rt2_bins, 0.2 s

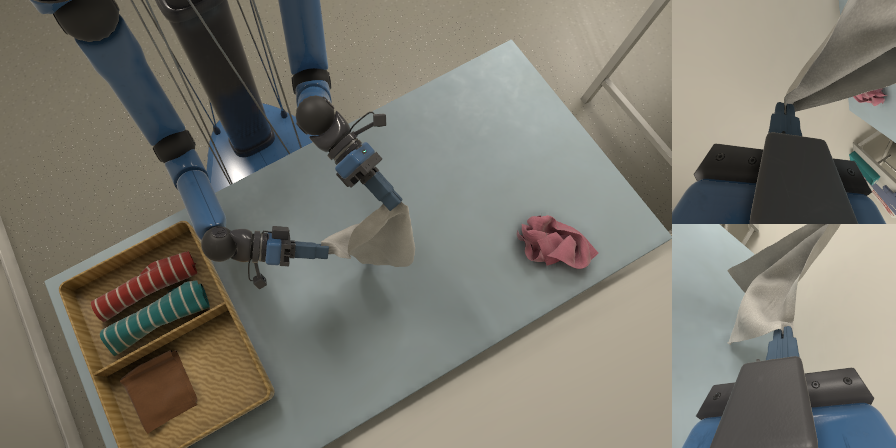R 636 -30 227, 50 84 -20, 55 -13 83, 2. L 656 126 377, 93 24 -29, -38 60 -71, 2. Base. Camera 932 -107 1318, -29 12 -95, 49 87 -4

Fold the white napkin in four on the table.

0 129 138 118 133 131 125 255 132 123 135 152 130 133 246 128 128 128
